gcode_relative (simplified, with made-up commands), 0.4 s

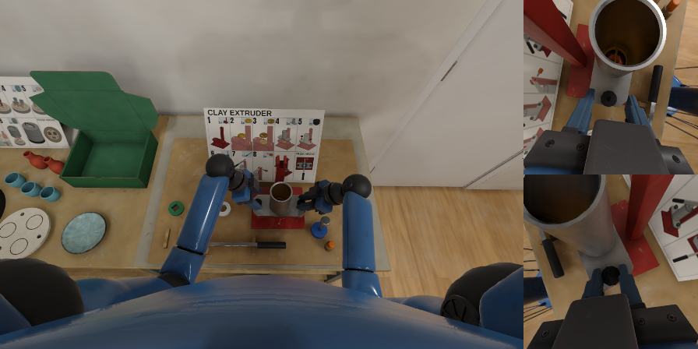R 428 -136 130, 14 53 -84, 97 -26 0, 28. L 429 20 161, 0 -42 -91, -100 0 0, 50. Base. Camera 95 1 940, 48 0 -88, 1 -100 0

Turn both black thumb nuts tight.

T1 G91 G1 X0.4 Y-0.4 Z-0.1 A0.0 B0.0 C0.0 S37.6
T2 G91 G1 X0.3 Y0.2 Z-8.3 A0.0 B0.0 C0.0 S43.6
